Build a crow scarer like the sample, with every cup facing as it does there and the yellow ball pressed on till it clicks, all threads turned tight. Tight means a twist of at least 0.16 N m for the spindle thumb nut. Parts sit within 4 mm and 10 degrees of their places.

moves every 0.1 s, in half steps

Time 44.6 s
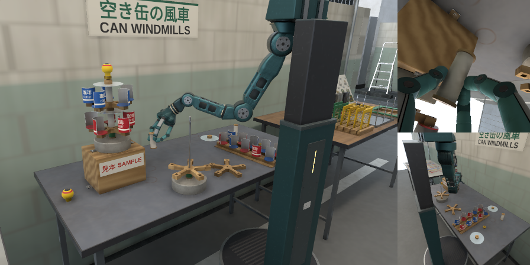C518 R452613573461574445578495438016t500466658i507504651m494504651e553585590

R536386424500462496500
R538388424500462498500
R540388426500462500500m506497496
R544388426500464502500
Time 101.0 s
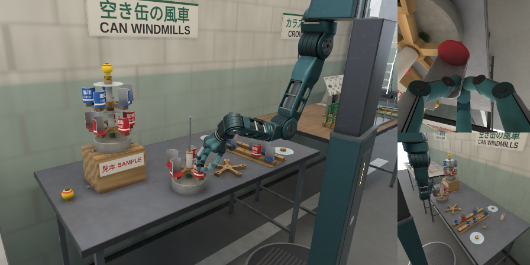C518 R503625517453588501498500400001t500488653i506504651m494504653e585587533

Rt500499500i502501500
Rt500498500i502501500m498501500
Rt500495499i505503500m493504499
Ri505503501m494504500
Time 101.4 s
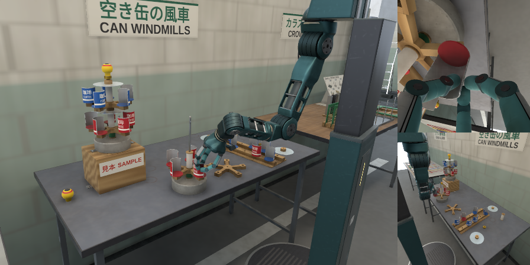C518 R503625517453588501498500400008t500485652i509505651m490506652e585587533

Rt500498500
Ri503502501
Rt500501500i502501501
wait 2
R500478500
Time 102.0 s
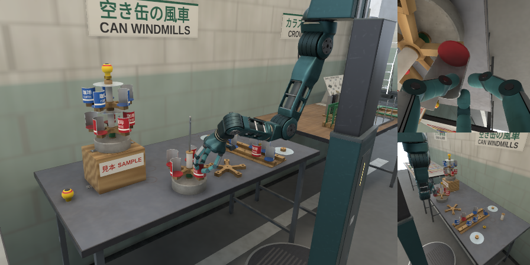C518 R503625517453588501498500400015t500484652i513508652m487508652e585587533

R500454502
R502442506502498498500
R509442516504494494500
R526454545511480479500
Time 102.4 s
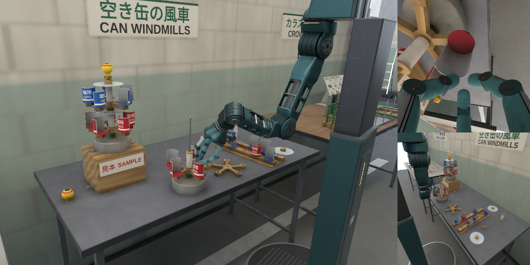C518 R504614518455589501500501400015t500484652i514508652m487508652e583586532

R544468576516466465500
R559490597518462455500
R566506605516466455500
R570518604512474455500
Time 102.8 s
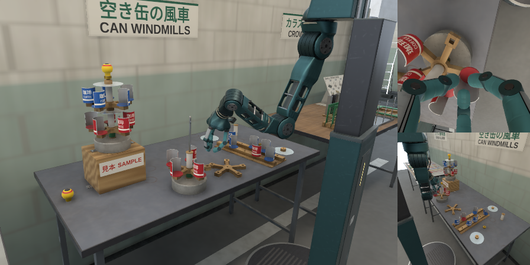C518 R516611537481598503526508404015t500484652i514508652m486508652e585588539

R572524602510480457500
R573526600506488462500
R575528598504494464500
R577528598504500468500
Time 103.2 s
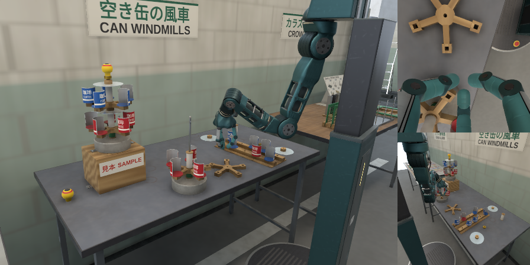C518 R532617558509599506537502407015t500484652i514508652m486508652e591590547

R577528598504504470500
R579528596505508472500
R581528594505510474500
R583528592505512478500
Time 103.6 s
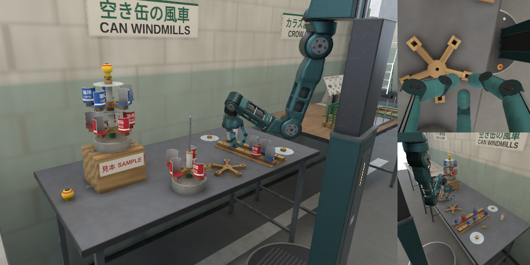C518 R549622579530595507532497405015t500484652i514508652m486508652e599592551

R583526592507514482500
R585526592509512483500
R585526590509512485500
R585524588509508485500
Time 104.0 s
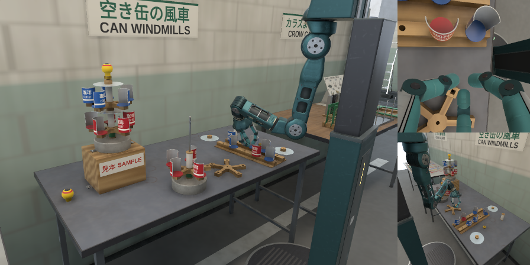C518 R568628598542590508523498403015t500484652i514508652m486508652e606593552

R578520580509504487500
R559518559508500492500
R536518536504498496500
R517512515
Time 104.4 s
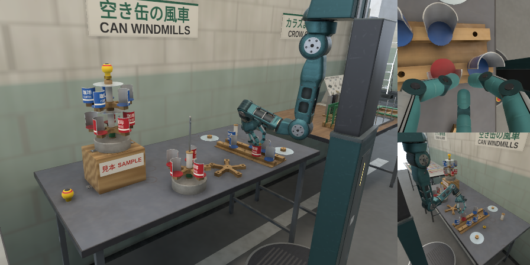C518 R581632611548587510521499402015t500484652i514508652m486508652e611593551

hold
hold
hold
R500518500502500500500
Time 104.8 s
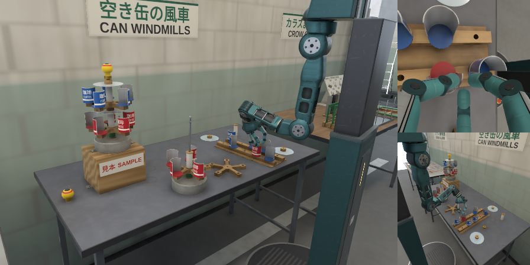C518 R582633611549587511521500402015t500484652i514508652m486508652e611593551

R500536500502500498500
R500542500
R498534500
R500520500
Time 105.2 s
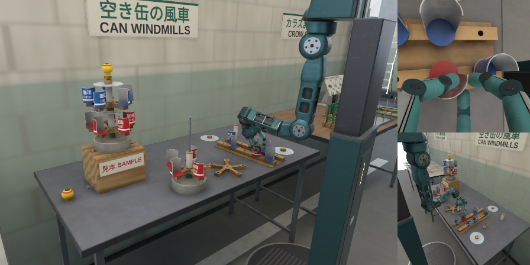C518 R582640612550586511521500402015t500484652i514508652m486508652e612593551

hold
R500500500
hold
Rt500502500i498499500m502499500
Rt500504500i496498500m504498500
Rt500504500i496497500
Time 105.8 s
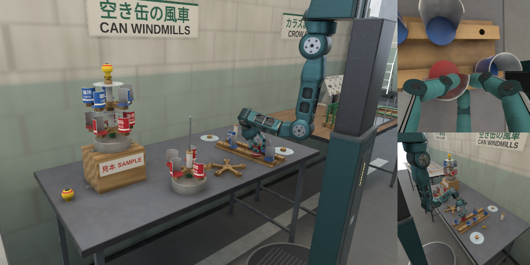C518 R582641612549586511521501402012t500486652i512507653m488507652e612593551

Rt500504500i495497500m504497500
Rt500504500i495497500m504497500
Rt500504500i495497500m504497500
Rt500501500i499500499m505497500
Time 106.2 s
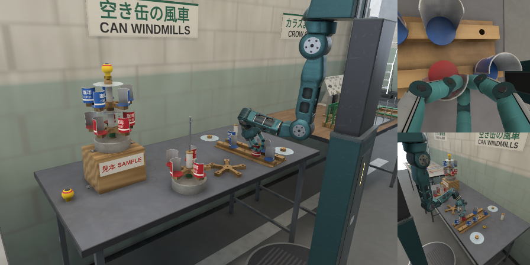C518 R582641611549586511521501402003t500490653i508505653m492505653e612593551

Rt500503498i494497496m505497497
Rt500507496i489494493m509495494
Rt500511493i485491490m513493490
Rt500511494i487492492
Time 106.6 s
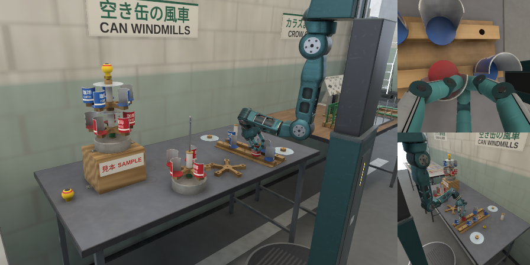C518 R582641611549586511521501402000t500490652i506503652m494503651e612593551

Ri489493493m510494493
Ri490494494m509494494
Ri491494494m509494494
hold
R500496500i491493494m508494495
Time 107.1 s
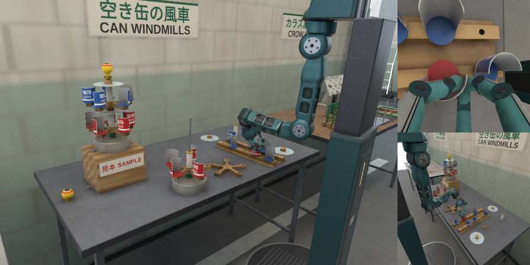C518 R582641611549586511521500402000t500490652i505503651m495503651e612593551

R500478500i491493494m508494495
R496454498500498500500i491493494m508494495
R481438485498494500500i491493494m508493494
R458434468498490500500i492493494m507493494
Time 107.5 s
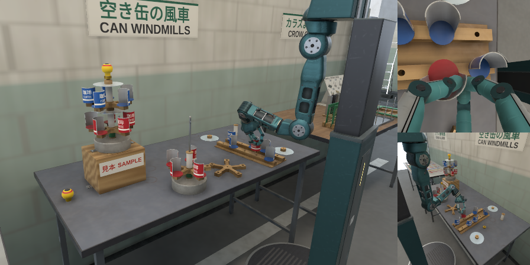C518 R579631609549587512524500403000t500490652i505503651m495503651e611593551

R433444445496482498500i492492494m507493494
R412458427494476496500i492492494m507493495
R403472413494470496500i492492494m507493495
R403480407496466498500i493492494m506493495
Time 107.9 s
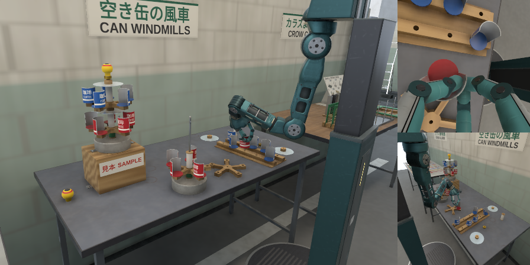C518 R561622594547586519543497410000t500490652i505503651m495503651e603593552

R403488405498464500500i493492494m506493495
R405490403500462500500i493491494m506493495
R407492401502458502500t500512494i493491494m506493495
R408494399504454504500i493491494m506492495
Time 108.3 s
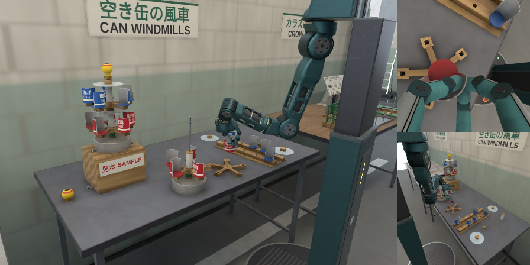C518 R541620574539586534567498426000t500490652i505503651m495503651e594591548

R412492399504450506500i494491494m505492495
R414490396504448506500i494491495m505492496
R420488398500446504500i494491495m505492496
R431486404498446500500i494491495m505492496
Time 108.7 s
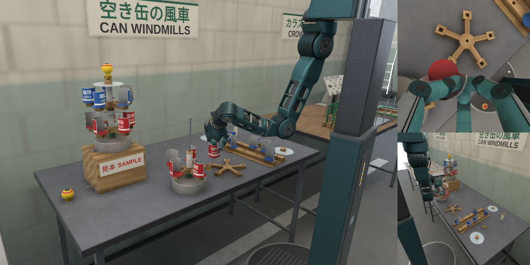C518 R523618552521585547590502456000t500490652i505503651m495503651e586588541

R450490429496456498500t500512493i494491494m505492495
R470496456496470498500i494491494m504492495
R487500481496486498500i494491495m504492496
R496500494i495491495m504492496
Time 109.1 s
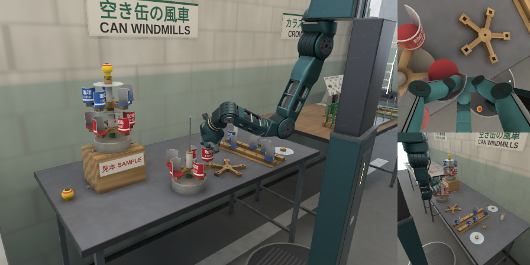C518 R517617544514586549597500474000t500490652i505503651m495503651e584587537

Ri495491495m504492496
R500500502498500502500t500513493i495491495m504492496
Ri495490495m503492496
R500500500500500500500i495490495m503492496
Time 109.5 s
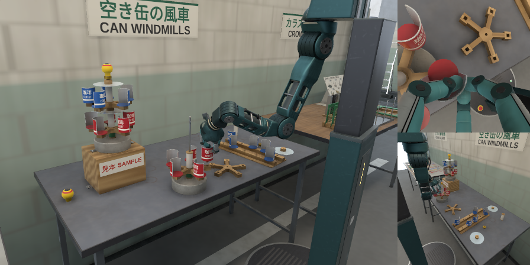C518 R517617544513587548597500474000t500490652i505503651m495503651e584587537

R500500500i495490495m503492496
R500502500i495490495m503492497
R504510502494500502500i495491495m503492497
R506520502490500505500i495491495m503492497
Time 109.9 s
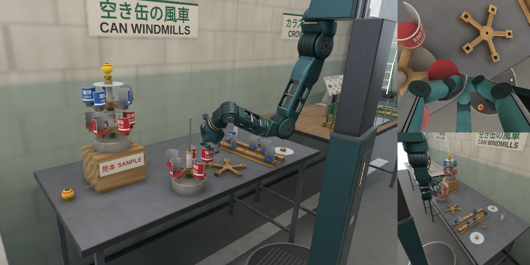C518 R517618544512588546596500474000t500490652i505503651m495503651e585587537

R506524502492500504500i495491495m503492496
R502526500i495491495m503492496
R500526500i495491496m503492497
R500524500i495491495m503492497
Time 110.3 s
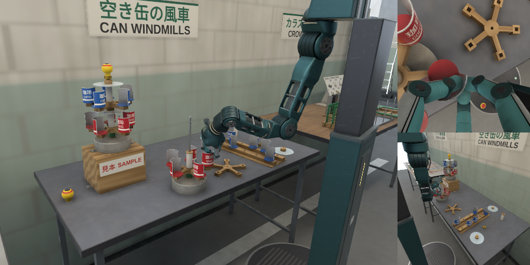C518 R518624544511589544596501474000t500490652i505503651m495503651e587589539

R500514500i495491495m503492497
R500506500i495490495m503492497
Ri495491496m503492497
Ri495491496m503492497
Rt500510495i496494497m503495498
